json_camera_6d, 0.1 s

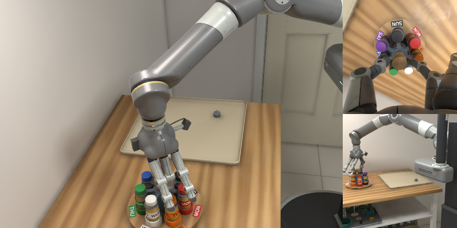R -29 170 1038, 8 82 57, 44 48 -76, 49, tips 0 -37 176, 30 125 157, 0 35 178, -30 125 157. Camera 864, -8 -82 -57
{"arm": {"position": [-0.029, 0.170, 1.038], "rotation": [0.893, -0.311, 0.325, 0.442, 0.479, -0.758], "gripper": 0.049, "thumb": [0.000, -0.037, 0.176], "index": [0.030, 0.125, 0.157], "middle": [0.000, 0.035, 0.178], "ring": [-0.030, 0.125, 0.157]}}

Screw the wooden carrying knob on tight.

{"arm": {"position": [-0.028, 0.170, 1.038], "rotation": [0.893, -0.310, 0.325, 0.442, 0.479, -0.758], "gripper": 0.048, "thumb": [0.000, -0.036, 0.176], "index": [0.030, 0.125, 0.157], "middle": [0.000, 0.033, 0.178], "ring": [-0.030, 0.124, 0.158]}}
